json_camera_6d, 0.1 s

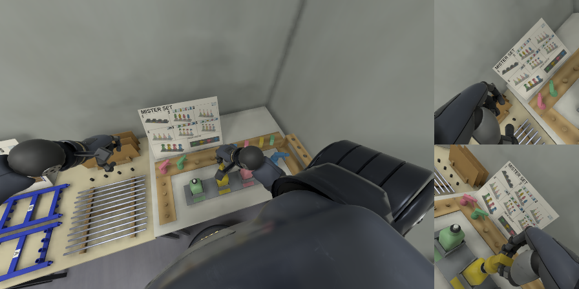R 27 83 656, 0 55 83, -58 -68 45, 12, tips 14 31 125, 24 57 126, 6 59 125, -10 42 56, -22 42 51. L -336 47 519, 0 56 83, 5 83 -55, 24, tips 16 -20 106, 17 -74 107, 6 -44 74, -10 -40 66, -21 -39 59. Base. Head -31 56. Camera 818, 0 -56 -83
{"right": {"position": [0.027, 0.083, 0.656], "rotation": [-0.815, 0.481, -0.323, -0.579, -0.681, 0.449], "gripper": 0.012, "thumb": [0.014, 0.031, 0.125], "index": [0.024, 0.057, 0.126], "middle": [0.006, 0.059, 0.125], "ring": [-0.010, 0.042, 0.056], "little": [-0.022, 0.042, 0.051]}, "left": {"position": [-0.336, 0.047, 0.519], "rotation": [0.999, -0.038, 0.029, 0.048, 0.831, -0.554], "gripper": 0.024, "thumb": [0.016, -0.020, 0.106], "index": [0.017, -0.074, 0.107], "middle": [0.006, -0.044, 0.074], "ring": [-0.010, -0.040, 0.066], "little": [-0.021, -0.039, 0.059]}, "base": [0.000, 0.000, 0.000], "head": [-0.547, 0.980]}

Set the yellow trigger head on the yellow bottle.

{"right": {"position": [0.027, 0.089, 0.661], "rotation": [-0.820, 0.476, -0.317, -0.572, -0.682, 0.456], "gripper": 0.000, "thumb": [0.018, 0.058, 0.114], "index": [0.021, 0.042, 0.120], "middle": [0.005, 0.047, 0.120], "ring": [-0.011, 0.042, 0.056], "little": [-0.022, 0.042, 0.051]}, "left": {"position": [-0.336, 0.046, 0.520], "rotation": [0.999, -0.038, 0.029, 0.048, 0.830, -0.555], "gripper": 0.024, "thumb": [0.016, -0.020, 0.106], "index": [0.017, -0.074, 0.107], "middle": [0.006, -0.044, 0.073], "ring": [-0.010, -0.040, 0.065], "little": [-0.021, -0.039, 0.059]}, "base": [0.000, 0.000, 0.000], "head": [-0.547, 0.979]}
